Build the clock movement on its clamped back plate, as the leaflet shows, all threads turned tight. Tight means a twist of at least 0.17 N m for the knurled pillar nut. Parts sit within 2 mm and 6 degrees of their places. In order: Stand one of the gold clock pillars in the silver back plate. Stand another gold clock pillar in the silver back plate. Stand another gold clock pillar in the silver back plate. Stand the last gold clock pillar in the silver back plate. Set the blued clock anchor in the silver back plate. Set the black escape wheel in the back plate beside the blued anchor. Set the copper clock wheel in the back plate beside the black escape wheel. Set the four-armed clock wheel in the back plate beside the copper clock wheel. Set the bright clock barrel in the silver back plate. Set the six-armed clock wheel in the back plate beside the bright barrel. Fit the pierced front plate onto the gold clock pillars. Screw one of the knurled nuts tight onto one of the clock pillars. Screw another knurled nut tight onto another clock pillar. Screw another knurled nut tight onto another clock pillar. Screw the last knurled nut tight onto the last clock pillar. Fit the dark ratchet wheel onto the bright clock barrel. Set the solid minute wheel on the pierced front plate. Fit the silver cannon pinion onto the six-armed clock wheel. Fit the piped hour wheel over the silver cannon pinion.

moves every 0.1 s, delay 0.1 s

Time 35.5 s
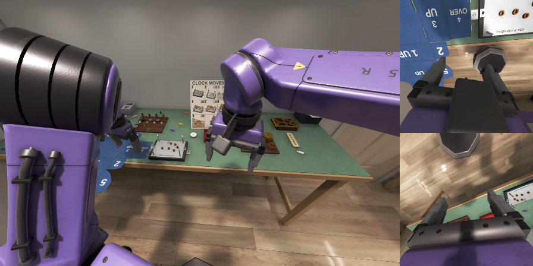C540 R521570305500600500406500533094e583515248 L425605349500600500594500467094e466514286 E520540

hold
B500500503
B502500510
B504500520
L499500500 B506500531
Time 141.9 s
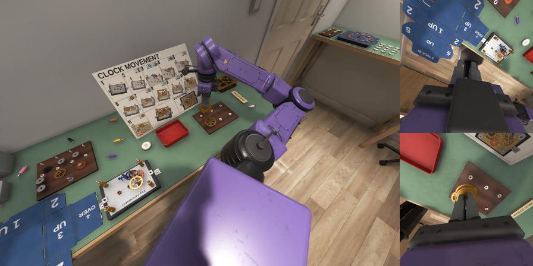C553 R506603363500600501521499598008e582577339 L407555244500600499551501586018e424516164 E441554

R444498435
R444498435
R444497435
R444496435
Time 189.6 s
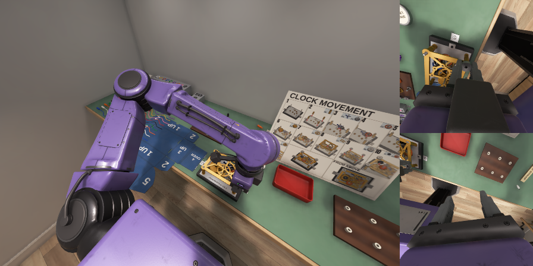C546 R597557267500600500600500493062e619536193 L534613297500600500454500411023e460545334 E532546

L500501500499577500500
L500501500499577500500e503534509
L500501500500577500500
L500501500500577500500e505535506
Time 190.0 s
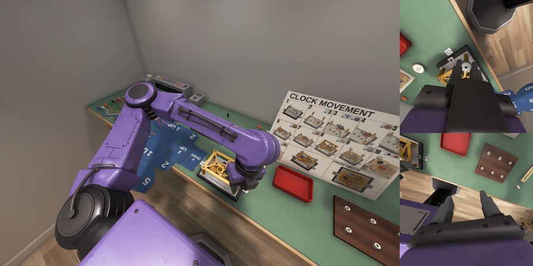C546 R597557267500600500600500493062e620536193 L534613297500600500401500490023e461556337 E532546

L500501500500577500500
L500501500500576500500e504535504
L500500500499576500500
L500500500499577500500e506537500
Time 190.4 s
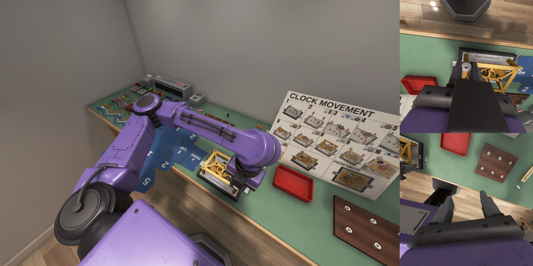C546 R597557267500600500600500493062e619536193 L534613297500600500428499570023e462566339 E532546

L500500500499577500500
L500500500500577499500e506536498
L500500500500576499500
L500500500499576499500
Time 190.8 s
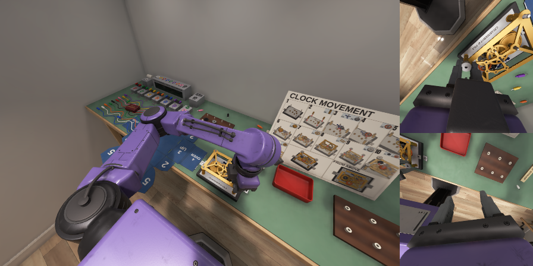C546 R597557267500600500600500493062e619536193 L534613297500600500509500600023e464577339 E532546

L500500500499575500500
L500500500500567500500
L500500500500553500510
L500500500500521500508
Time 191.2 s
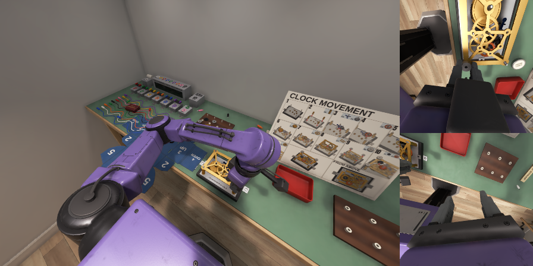C546 R597557267500600500600500493062e619536193 L534613297500600500574500568023e466586338 E532546

L500500500499488500500
L500500500500457500500
L500500500500438500500e493474505
L500500500500428500500
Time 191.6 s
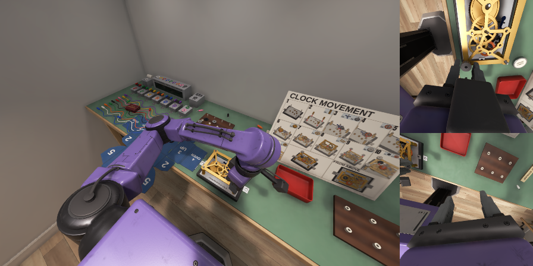C546 R597557267500600500600500493062e619536193 L534614297500600500570500572031e466586338 E532546

L500500500500425500500e492468504
L500500500500424499500
L500499500500424500500e493467501
L500499500500424500500e493468500
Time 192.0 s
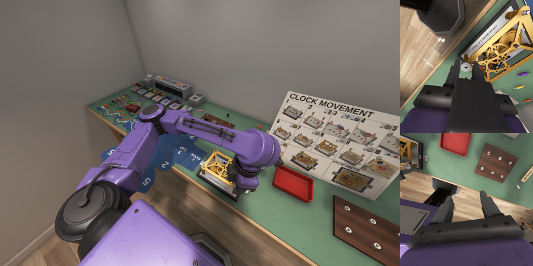C546 R597558267500600500600500493062e620536193 L534614297500600500502500600031e464575339 E532546

L500499500500424500500e496471498
L500499500500423500500
L500500500500423500500e495468496
L500500500500424500500
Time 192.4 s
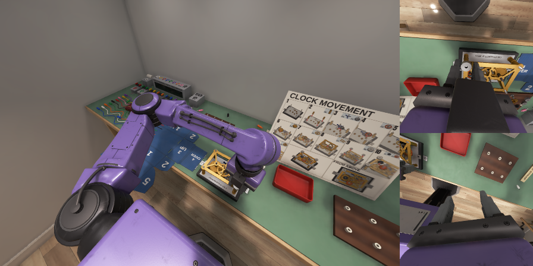C546 R597557267500600500600500493062e619536193 L534613297500600500417500556031e462565339 E532546

L500500500500424500500e496468493
L500499500500424500500e496469492
L500499500500424500500
L500499500500424500500e498469489
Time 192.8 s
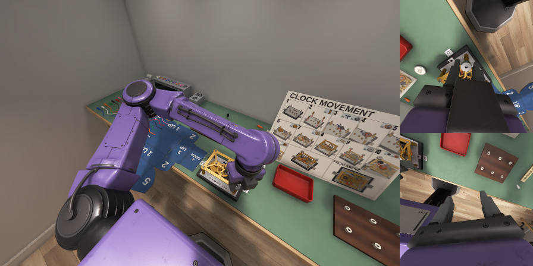C546 R597557267500600500600500493062e619536193 L534613297500600500401500483031e460554337 E532546

L500499500500424500500
L500499500500424500500e499469486
L500499500500424500500
L500500500500424500500e500469483
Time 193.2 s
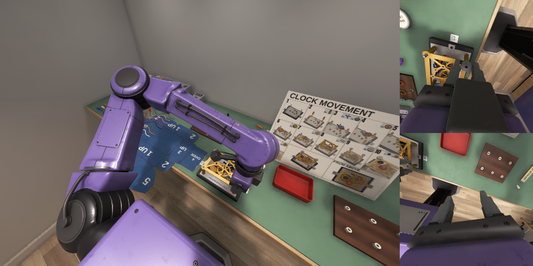C546 R597557267500600500600500493062e619536193 L534613297500600500450500413031e460543333 E532546

L500500500500423500500
L499500500500424500500e501469479
L500499500500424500500
L500499500500424500500e503469474
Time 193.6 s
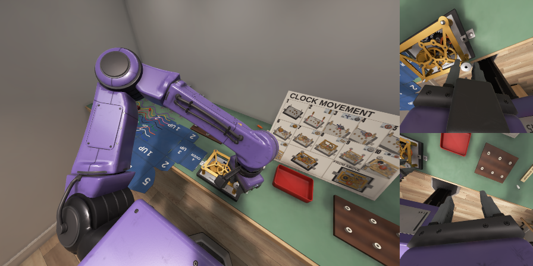C546 R597557267500600500600500493062e619536193 L534613297500600500545500411031e460532326 E532546

L500499500500425500500
L500500500500433500500e504474473
L500499501500445500500
L500499501500465500500
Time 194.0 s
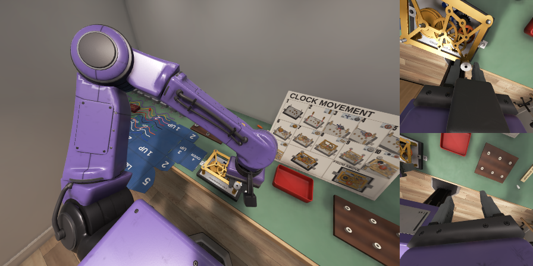C546 R597557267500600500600500493062e619536193 L534613297500600500596500472031e461521317 E532546

hold
L500500500500494500500
hold
hold
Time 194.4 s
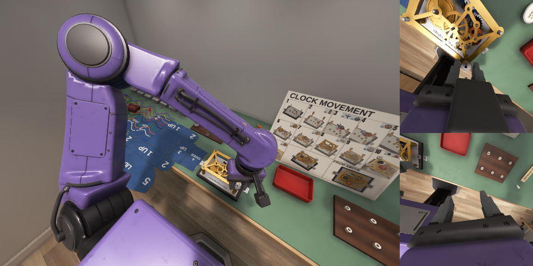C546 R597557267500600500600500493062e619536193 L534613297500600500600500495031e462518313 E532546

hold
L499500500500515500469
L499500500500531500500e496514517
L500501500499551500500
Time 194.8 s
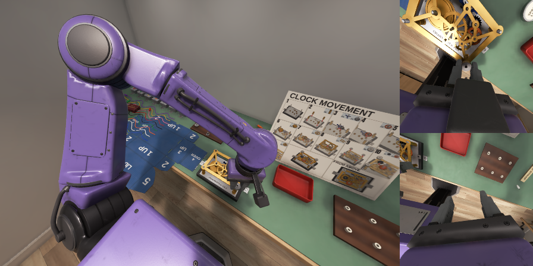C546 R597557267500600500600500493062e619536193 L534613297499600500600501492023e462518313 E532546

L500501499499564500500e495529530
L500501499499572500500
L500501499499575500500e496534530
L500501499499576500500
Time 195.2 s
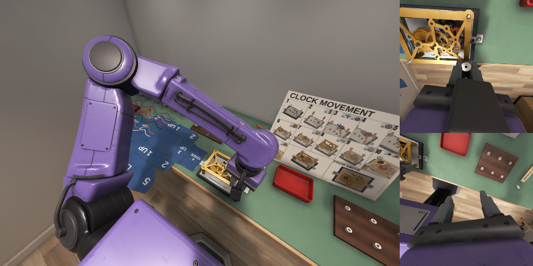C546 R597557267500600500600500493062e619536193 L534613297499600500574500433023e461526321 E532546

L500501499499577500500e498536526
L500501499499577500500
L499501499499577500500e499536521
L499501499499576500500
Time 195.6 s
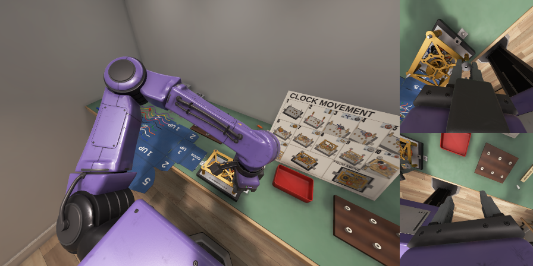C546 R597557267500600500600500493062e619536193 L534613297499600500485500401023e460537329 E532546

L499501499499576500500e501536516
L499501500499576500500
L499501500499576500500e502535512
L499501500499576500500
